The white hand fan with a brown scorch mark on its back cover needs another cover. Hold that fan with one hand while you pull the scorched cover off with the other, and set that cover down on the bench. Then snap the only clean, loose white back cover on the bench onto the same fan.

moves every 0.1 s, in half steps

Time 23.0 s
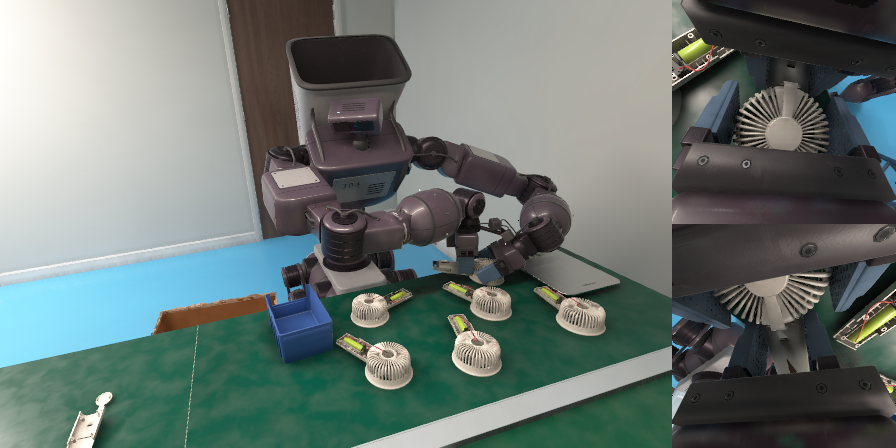C521 R581629474501600499478499403038e502583437 L587629473419556518522501597082e661601544

hold
hold
hold
hold
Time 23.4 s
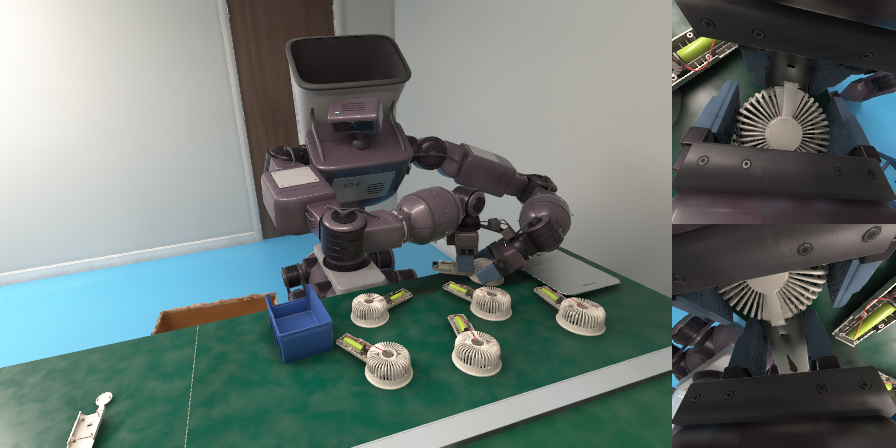C521 R581626474502600499478500403026e502582437 L587630474421558518522500597082e661601544

hold
R503504498500500500500 L503504498500500500500
hold
hold
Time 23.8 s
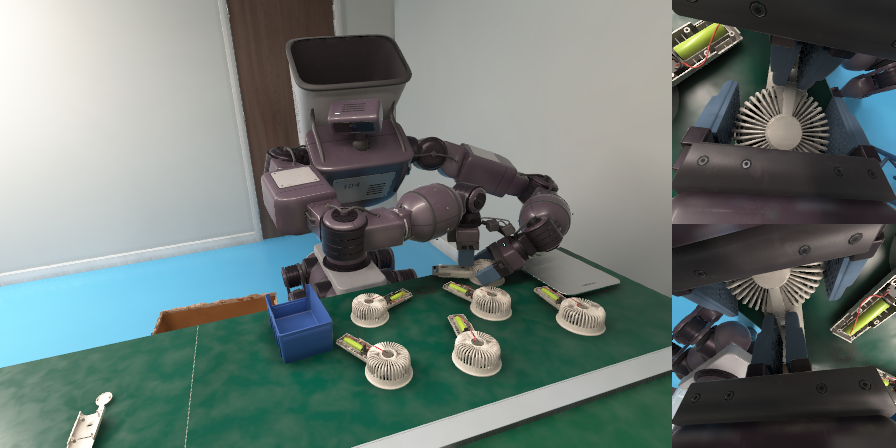C521 R582625473502600499477500403008e502581437 L588630473421559518523500597082e661600543

hold
hold
R498504501501500502540 L497508500501500502500
R498504501501500502540 L497512500502500503500
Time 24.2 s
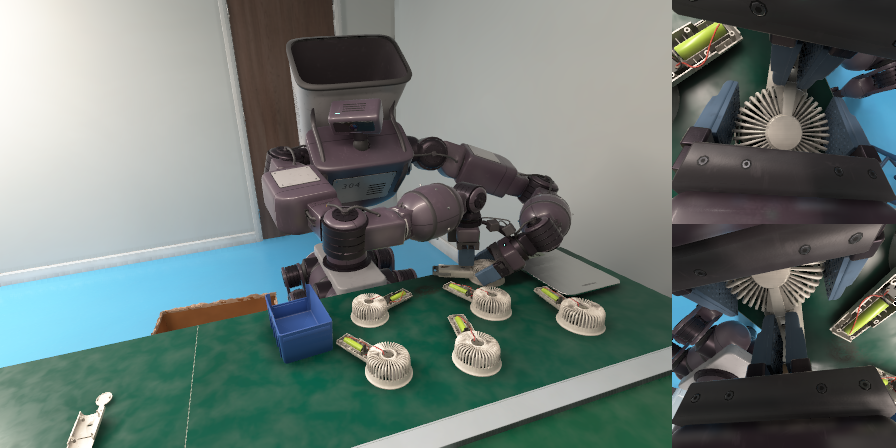C521 R581625473501600499477499403009e502581437 L587630473421559518523500597082e661600543

R500504500502500499540 L496516501
R500504500502500499536 L496520501502498506500
R499508498 L493524501
R498514497501500502500 L493526501503498508500
